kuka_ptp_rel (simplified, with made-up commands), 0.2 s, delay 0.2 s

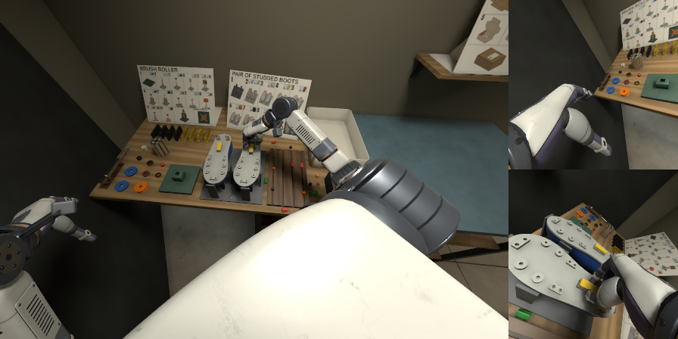R joints 9 43 5 101 70 -79 -38, 504 -359 136, 4 5 -100, 71 70 6, 5, tips 15 33 124, 16 60 125, 7 45 63, -10 43 56, -22 42 51. L joints 19 18 -10 135 12 -102 28, 496 197 253, 18 -9 -98, -98 -8 -18, 96, tips 15 12 123, 21 -106 124, 4 -106 125, -13 -107 122, -28 -104 102. Torso joints 819. Base. Head -40 54. Camera 106 -47 672, 45 -37 -81, -64 -77 0

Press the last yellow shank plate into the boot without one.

R: PTP_REL {A1 -0.29, A2 0.03, A3 0.16, A4 0.01, A5 0.08, A6 0.11, A7 -0.17}
R: GRIP(0.0)
